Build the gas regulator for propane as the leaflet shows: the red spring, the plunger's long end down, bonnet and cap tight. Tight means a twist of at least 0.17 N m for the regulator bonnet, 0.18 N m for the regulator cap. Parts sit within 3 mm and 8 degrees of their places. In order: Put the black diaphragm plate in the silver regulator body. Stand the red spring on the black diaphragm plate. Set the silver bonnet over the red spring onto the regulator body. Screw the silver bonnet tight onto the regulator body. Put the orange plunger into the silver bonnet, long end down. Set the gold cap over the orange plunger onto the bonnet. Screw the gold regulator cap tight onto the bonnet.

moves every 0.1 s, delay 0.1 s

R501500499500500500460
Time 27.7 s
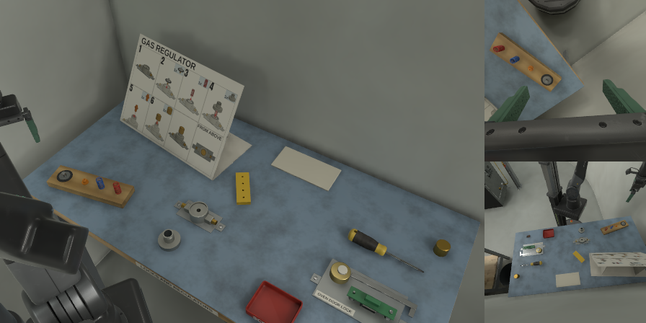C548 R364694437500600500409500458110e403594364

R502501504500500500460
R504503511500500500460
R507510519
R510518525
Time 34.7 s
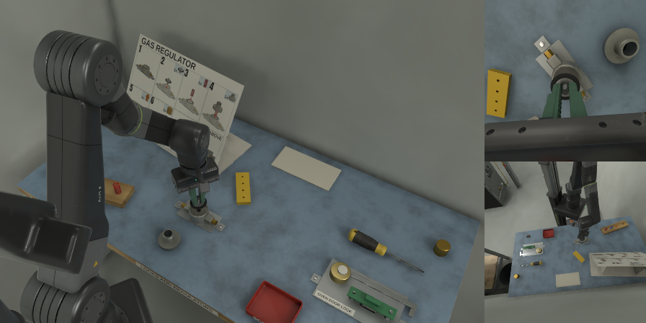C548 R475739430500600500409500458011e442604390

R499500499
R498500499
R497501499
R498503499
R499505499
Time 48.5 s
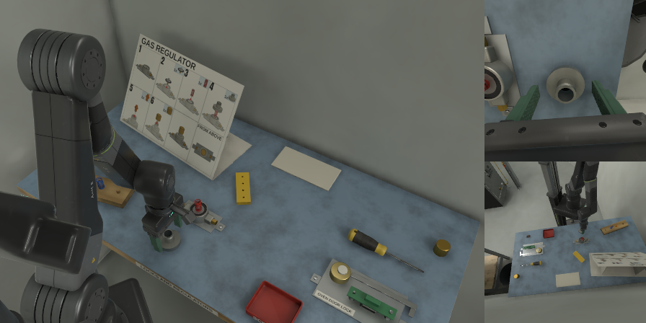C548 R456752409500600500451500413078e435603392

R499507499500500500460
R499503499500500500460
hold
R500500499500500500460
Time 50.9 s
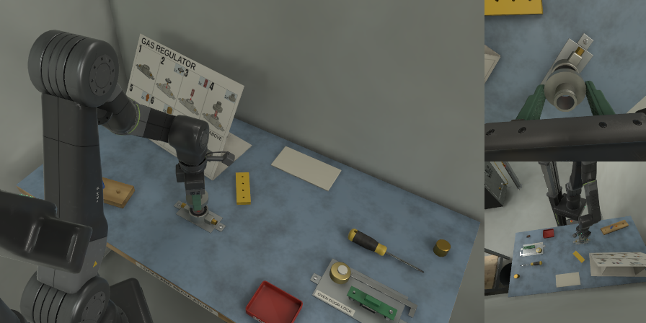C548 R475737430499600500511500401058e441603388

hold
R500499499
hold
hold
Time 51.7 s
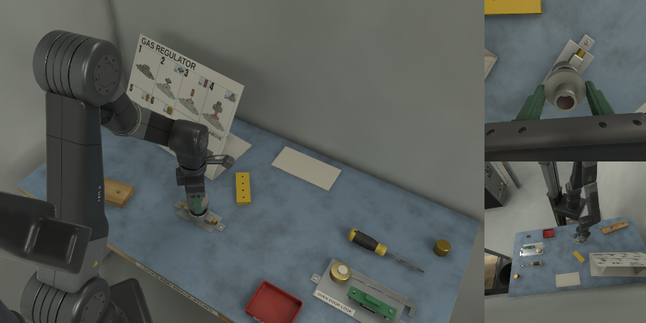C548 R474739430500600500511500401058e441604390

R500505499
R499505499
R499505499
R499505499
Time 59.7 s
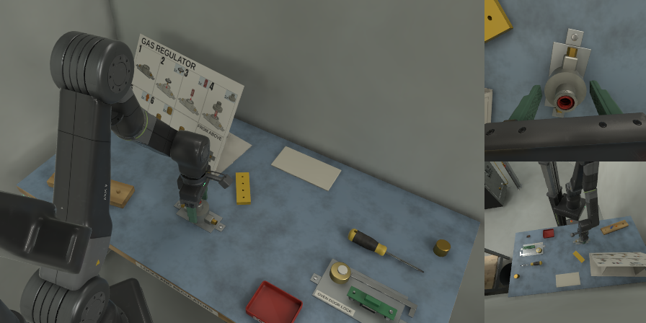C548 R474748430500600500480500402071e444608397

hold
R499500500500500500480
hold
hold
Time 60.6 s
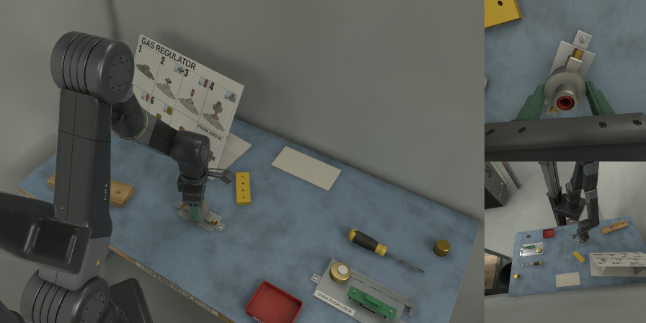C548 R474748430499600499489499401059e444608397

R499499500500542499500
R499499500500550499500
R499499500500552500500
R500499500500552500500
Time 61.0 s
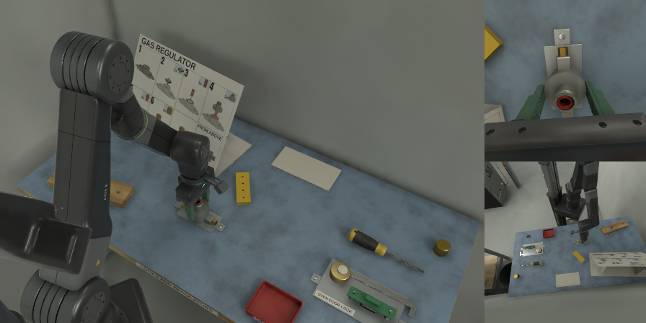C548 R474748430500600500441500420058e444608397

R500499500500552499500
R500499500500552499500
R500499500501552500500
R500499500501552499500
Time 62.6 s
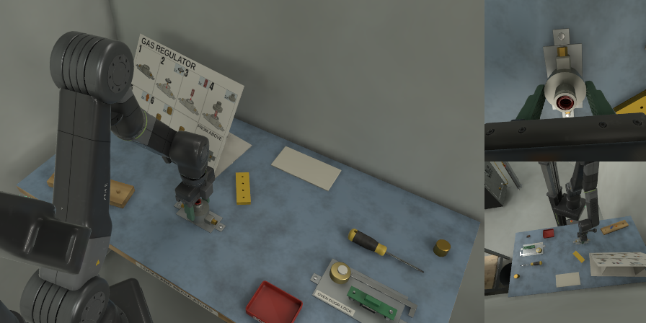C548 R474748430500600500561500579058e444608397

R500499500500551500500
R500499500500551499500
R500499500500548499500
R500499500500530500500
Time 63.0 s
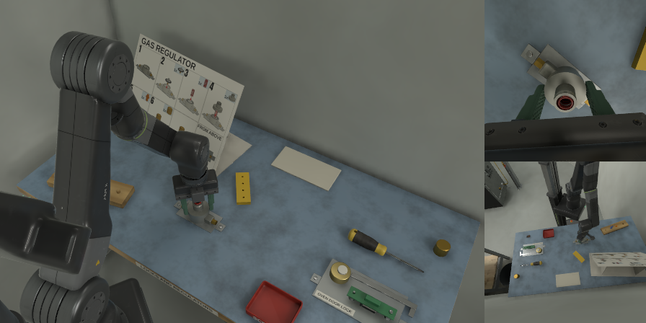C548 R474748430500600500599500512058e444608397

hold
hold
R500499500500500500500
hold
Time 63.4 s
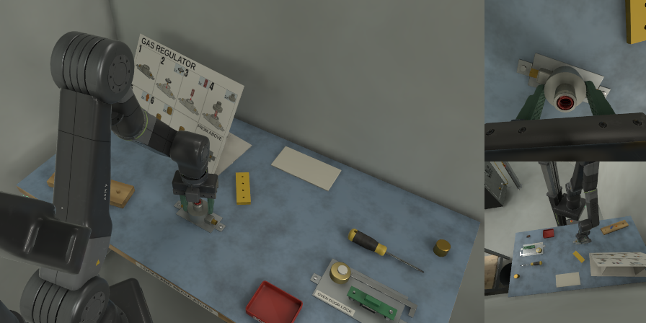C548 R474748430500600499599500486058e444608397

R500499500500500500513
hold
hold
hold
hold
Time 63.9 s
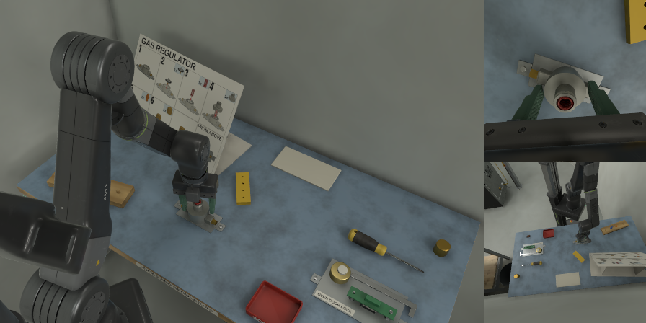C548 R474748430500600499599500485071e444608397

hold
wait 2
R499499499501478500500
R499499499501456500500
R500500499500449500500
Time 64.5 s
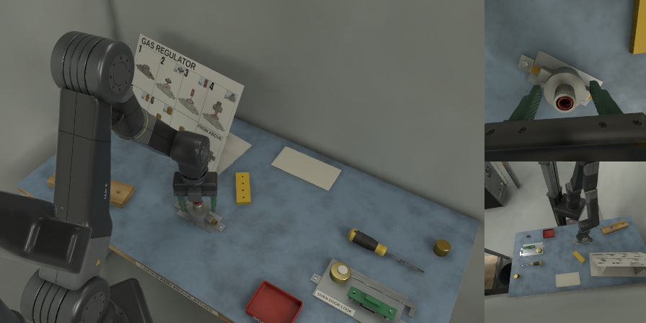C548 R474748430500600500600500509071e444608397

R500500499500449500500
R499499499500449500500
R499499499500449500500
R499500499500448500500
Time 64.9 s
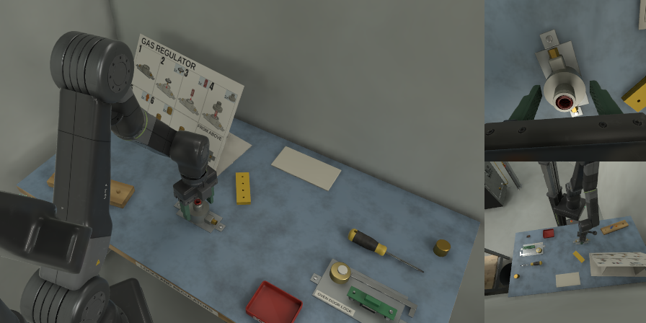C548 R474748430500600500564500577071e444608397

R500500499500448500500
R500499499500449500500
R499499499500449500500
R499499499500449501500
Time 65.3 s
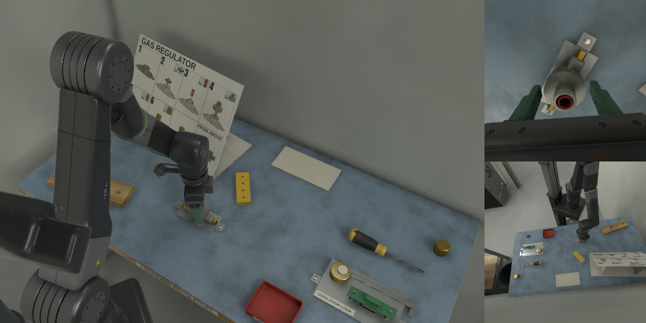C548 R474748430501600500491500600071e444608397

R499500500500449501500
R500500500500448500500
R500499499500448500500
R499499499500449500500
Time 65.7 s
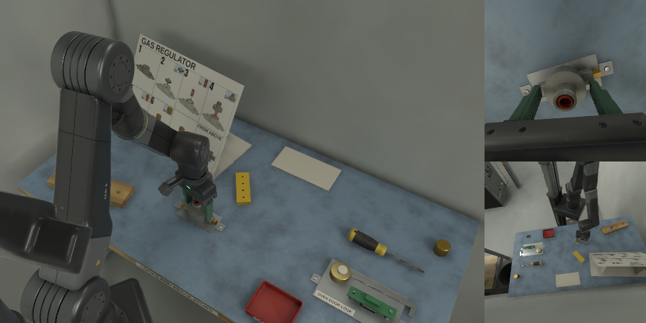C548 R474748430500600500423500563071e444608397

R499499499501449500500
R499499499500449500500
R500499499500449500500
R499500500500448500500
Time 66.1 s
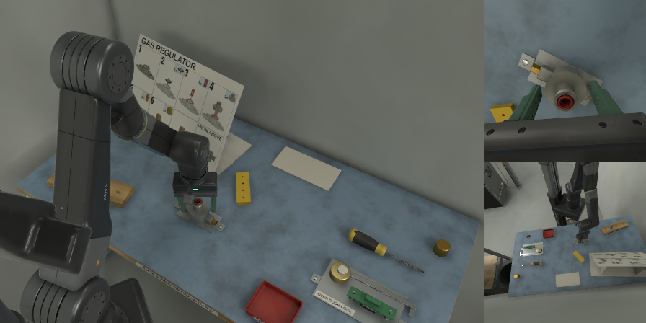C548 R474748430500600500400500500071e444608397

R499500499500448500500
R499500499500449500500
R500499499500449500500
R500499499500449500500
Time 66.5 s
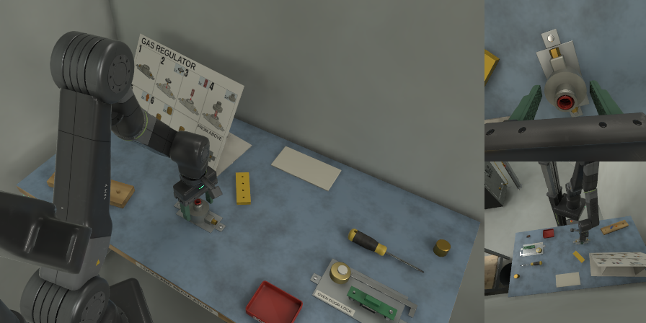C548 R474748430500600500437500422071e444608397

R500499499500452500500
R499499499500470500500
hold
hold
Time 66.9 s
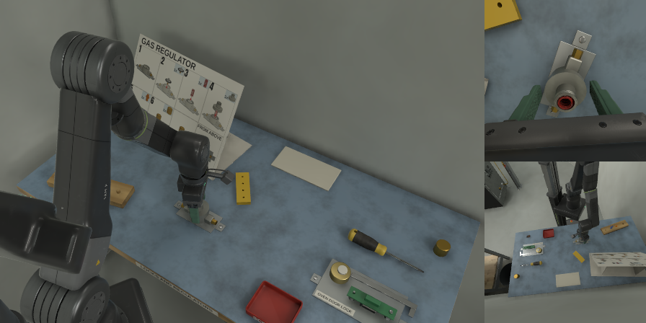C548 R474748430500600500488500401071e444608397

R500500499500500500480
hold
hold
R499499500
hold
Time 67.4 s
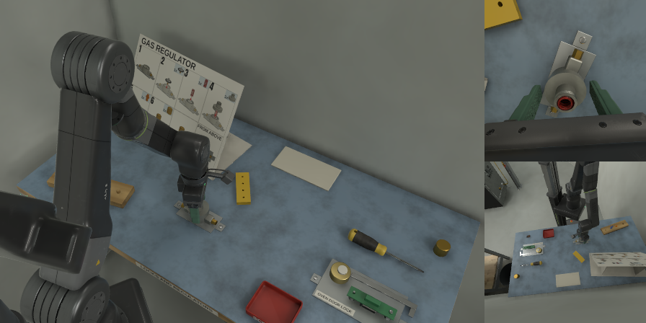C548 R474748430500600500488500401062e444608397

hold
R499499500500504500500
R499499500500522500492
R499499500501542500500
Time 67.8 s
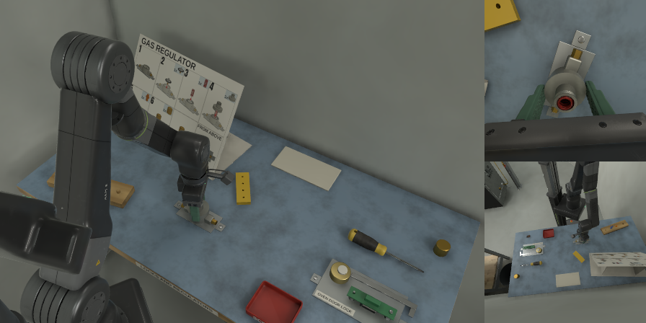C548 R474748430500600499486499401058e444608397

R499499500501550500500
R500499500500551500500
R500499500500551500500
R500499500500552500500
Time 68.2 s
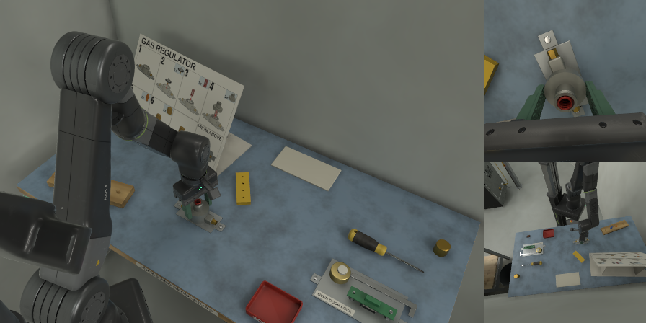C548 R474748430499600500419500441058e444608397

R500499500500552499500
R500499500500551499500
R500499500500551500500
R500499500500552499500
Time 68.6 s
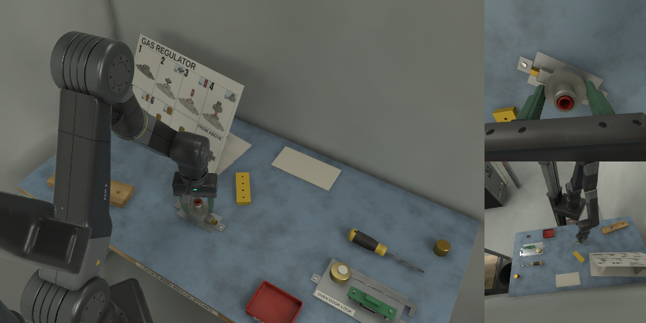C548 R474748430500600500401500516058e444608397

R500499500500552499500
R500499500500551499500
R500499500500551499500
R500499500500551499500
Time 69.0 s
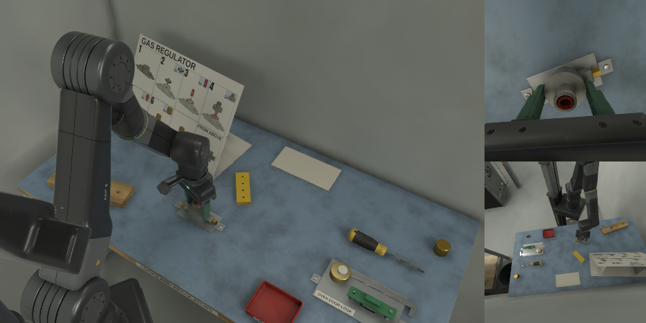C548 R474748430499600500442500581058e444608397

R500499500500551499500
R500499500500552499500
R500499500499552499500
R500499500499551499500
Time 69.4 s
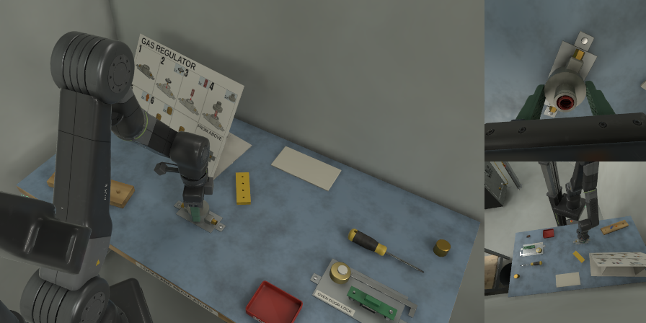C548 R474748430500600501517500598058e444608397

R500499500500551499500
R500499500500551499500
R500499500500551500500
R500499500500552500500
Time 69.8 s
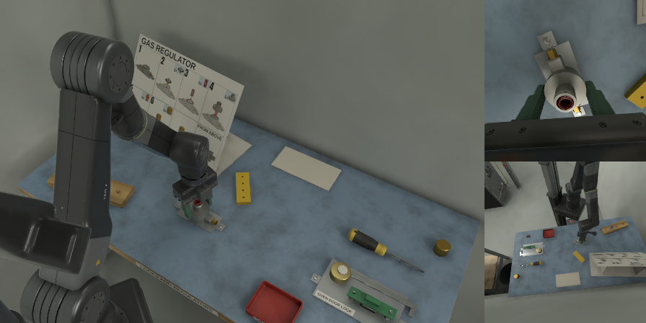C548 R474748430500600500582500557058e444608397

R500499500500552500500
R500499499500548500500
R500499499500529500500
R500499499500510500500
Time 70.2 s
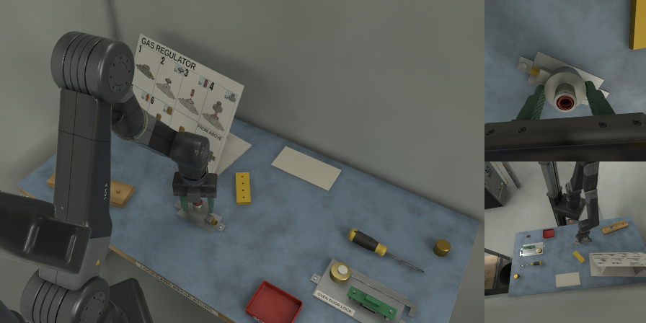C548 R474748430500600500599500489058e444608397

hold
hold
R500499500500499500513
hold
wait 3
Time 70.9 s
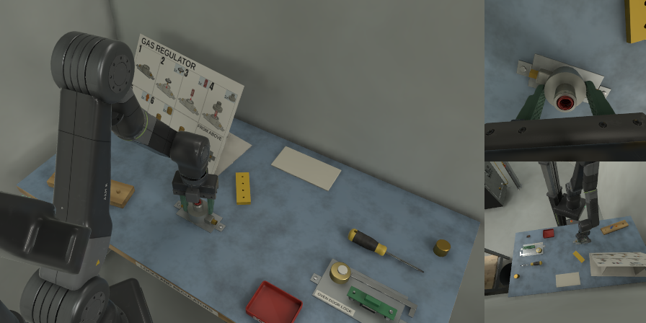C548 R474748430500600500599500485058e444608398

hold
hold
hold
R499500499500477500500
R499500499500455500500
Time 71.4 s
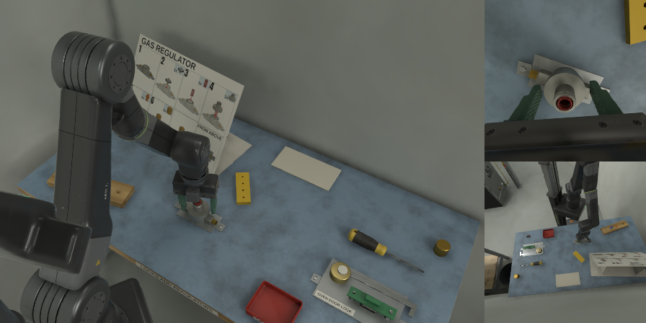C548 R474748430500600500599500485071e444608397

R499499499500448500500
R500499499500447500500
R500499499500447500500
R499500499500447500500
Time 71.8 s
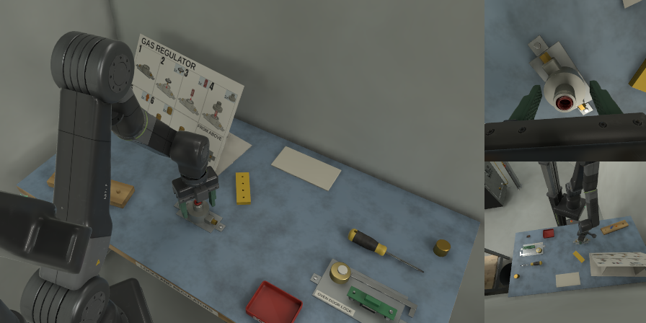C548 R474748430500600500583500556071e444608398

R499499499500447500500
R500499499500447500500
R500499499500447501500
R499500499500447501500
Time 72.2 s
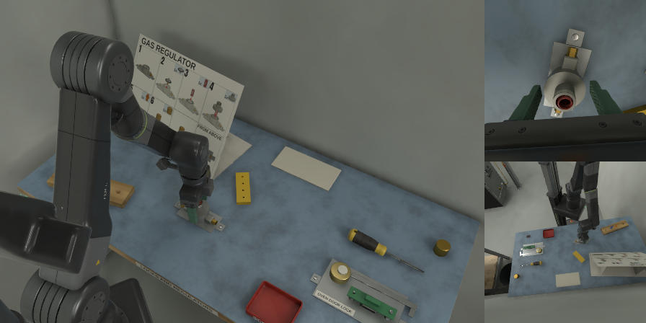C548 R474748430501600500516500599071e444608397

R499500499500447500500
R499499499500447500500
R499499500500448500500
R500500500500448500500
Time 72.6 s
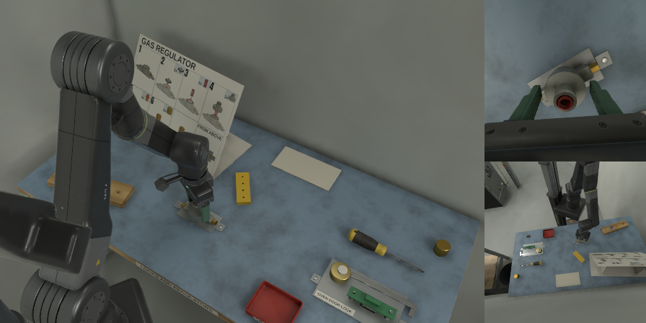C548 R474748430500600500439500579071e444608397

R500500499500447501500
R499499499500447501500
R499499499501447500500
R499499499501447500500
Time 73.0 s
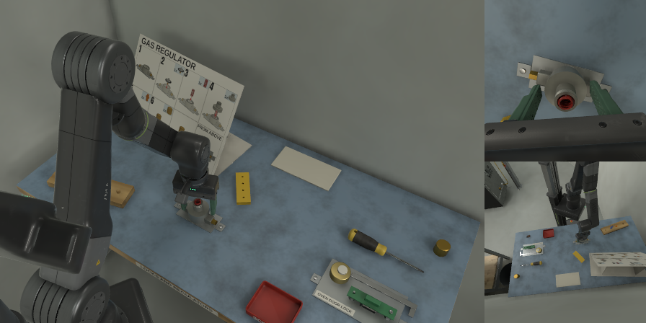C548 R474748430499600500401499511071e444608397

R500499499500447500500
R500499499500447500500
R499500499500447500500
R499500499500447500500
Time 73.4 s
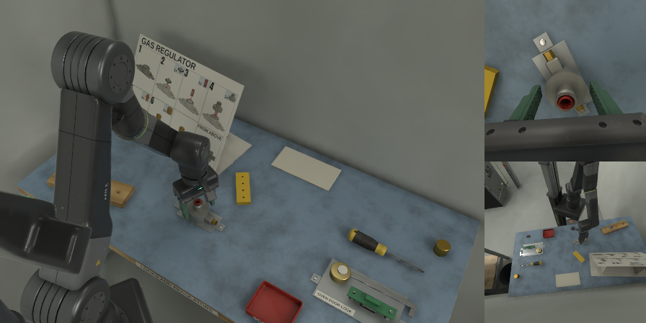C548 R474748430499600500424500435071e444608397

R499499500500447500500
R500499500500451500500
R500499499500470500500
R499500499500490500500
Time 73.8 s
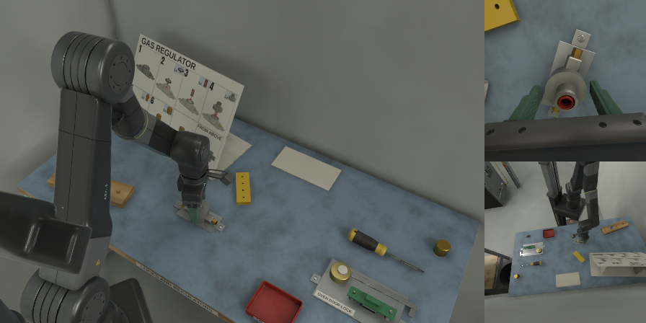C548 R474748430500600499493499400071e444608398

hold
R500499499501500500480
R500499499
hold
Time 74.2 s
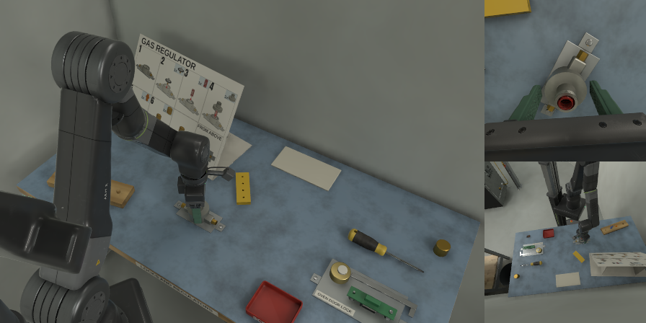C548 R474748430500600500502500400071e444608397

hold
R499500500500504500500
R499500500500522500500
R499500500500542500491
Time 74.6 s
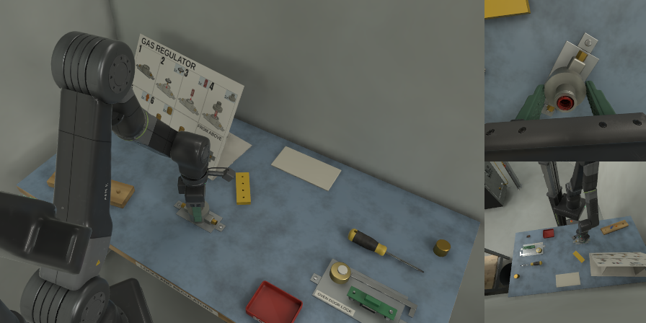C548 R474748430500600500500500400059e444608397

R499500500500550500500
R499500500500552500500
R499500500500552500500
R499500500500552500500
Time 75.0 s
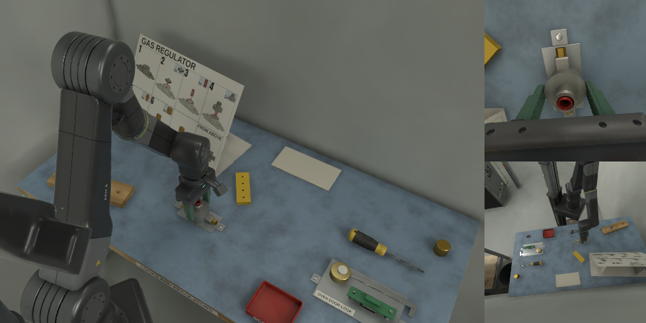C548 R474748430499600500435500424059e444608397

R499500500500552500500
R500500500500552500500
R500500501500552500500
R500500501500552500500
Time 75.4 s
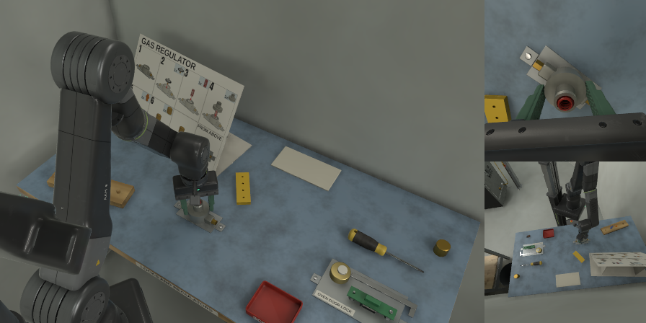C548 R474748430500600500402500482059e444608397

R500500501500552500500
R500500501500553499500
R500500500500553499500
R500500500500552499500
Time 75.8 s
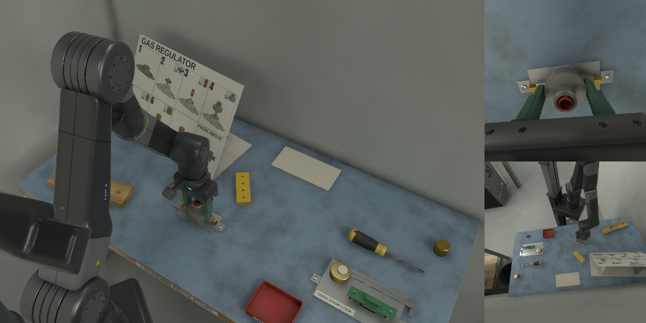C548 R474748430500600500424500565059e444608397

R501500500500552499500
R501500500500552499500
R501500500500552499500
R501500500500552499500
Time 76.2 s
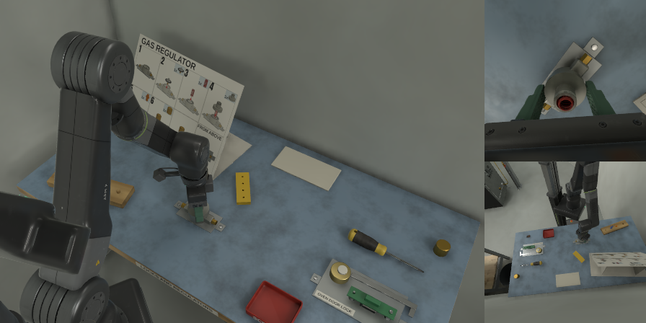C548 R474748430500600500493500600059e444608398

R501500500500552499500
R501500500500552499500
R500500499500552500500
R500500499500552500500
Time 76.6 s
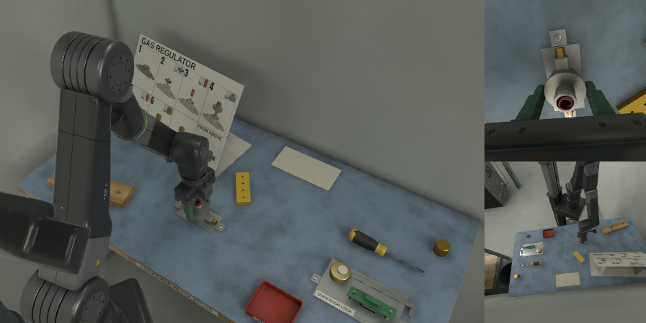C548 R474749430500600500566500575059e444609398

R500500499500552499500
R500500499500549499500
R500499500500531500500
hold
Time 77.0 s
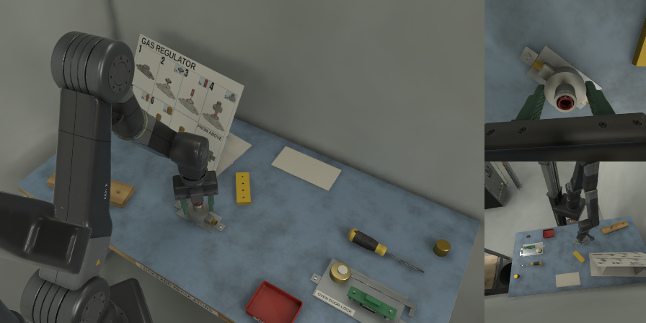C548 R474749430500600500600500509058e444609398

hold
hold
R500499499500502500512
hold
hold
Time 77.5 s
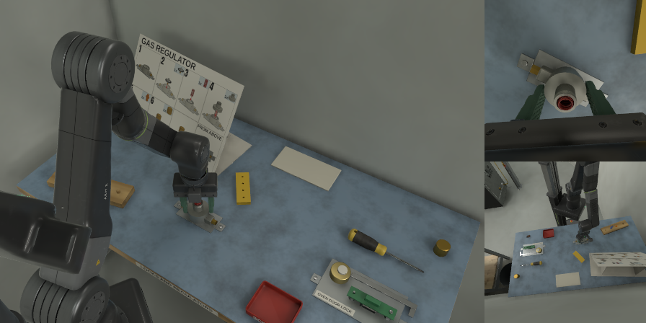C548 R474749430500600499600500500059e444609398

hold
hold
hold
hold
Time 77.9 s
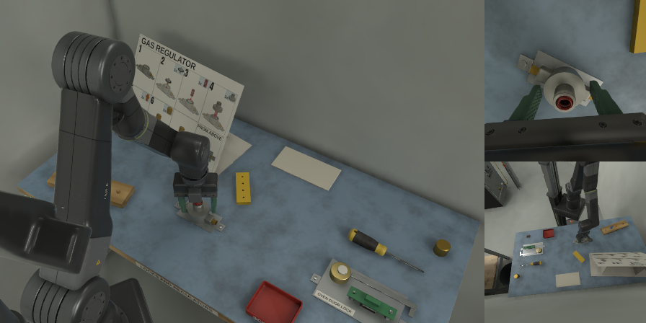C548 R474748430500600499600500498071e444609398

hold
R499489499500495500460
R497478500500489500460
R488471503500485500460
R476469507500482500500
